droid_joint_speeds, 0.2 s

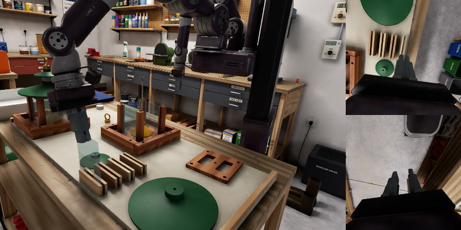R joints 3 29 49 97 3 5 -18, 362 -200 912, 0 0 -100, -22 98 0, 28. L joints 68 70 1 67 -22 49 -66, 187 678 943, -30 3 -95, 23 97 -4, 3. Torso joints 841. Base. Camera -225 1024 1175, 42 -85 -31, -88 -46 7

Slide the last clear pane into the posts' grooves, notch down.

[0.00, 0.00, 0.00, 0.00, 0.00, 0.00, 0.00, 0.70, -0.06, -0.45, 0.01, 0.31, 0.22, 0.20, 0.36, 1.00, 0.000, 0.000, 0.000, 0.00]
